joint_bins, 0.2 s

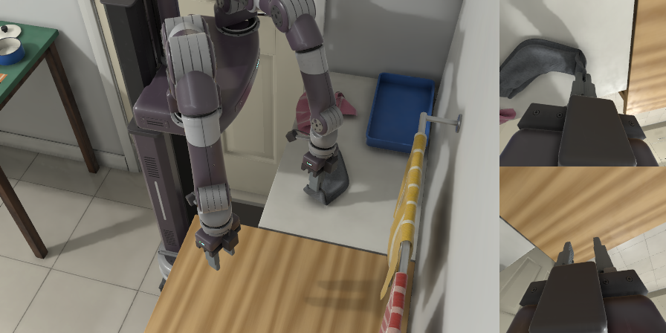R joints 64 20 35 102 0 22 -40, 211 -502 953, 0 -1 -100, -41 -91 1, 40. L joints -46 61 6 83 15 28 7, 371 -173 870, -5 -12 -99, -44 -89 13, 4. Torso joints 780. Base. Camera 504 -1157 2070, -20 63 -75, 96 26 -4

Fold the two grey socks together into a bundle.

128 128 128 128 128 128 127 110 158 113 155 137 238 119 23 0 128 128 128 128
